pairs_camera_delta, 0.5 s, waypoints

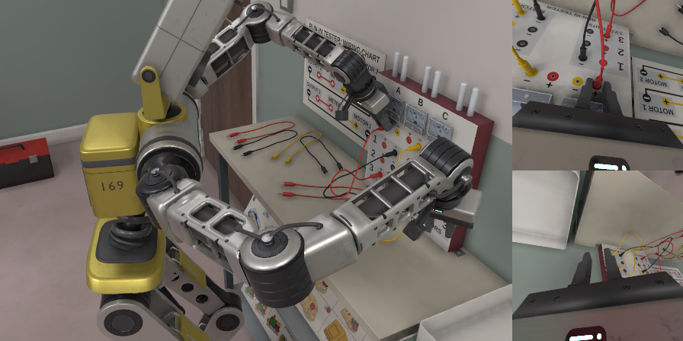R 326 102 905, 25 54 80, -86 -25 44, 23. L 323 -118 1286, 54 56 63, -42 -47 78, 19. Base. Camera 798, -1 -85 -52

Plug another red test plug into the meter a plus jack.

R: position x=+1 y=+1 z=+2 rotation rx=-0.1 ry=-0.1 rz=+0.1 | L: position x=-11 y=+0 z=-7 rotation rx=+0.3 ry=+0.1 rz=-0.6 grip=+4 | base forward=+0 left=+0 turn_left=+0.0
